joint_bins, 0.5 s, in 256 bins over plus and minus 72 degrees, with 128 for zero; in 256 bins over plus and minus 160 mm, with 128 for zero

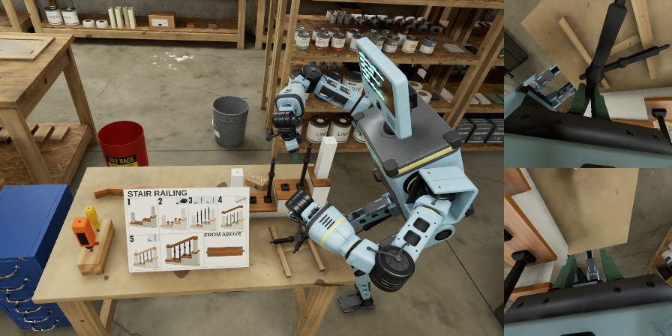R joints 144 35 -108 104 -57 90 64, 437 -157 169, -37 0 -93, -1 -100 0, 44. L joints 120 48 -85 103 114 -93 -72, 450 194 129, -38 -24 -89, 76 -63 -16, 12. Torso joints 287. Base. Camera 800 910 1058, -12 -74 -66, -99 11 7

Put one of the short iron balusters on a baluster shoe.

128 128 128 128 128 128 128 102 143 132 130 133 144 141 216 0 127 128 128 128
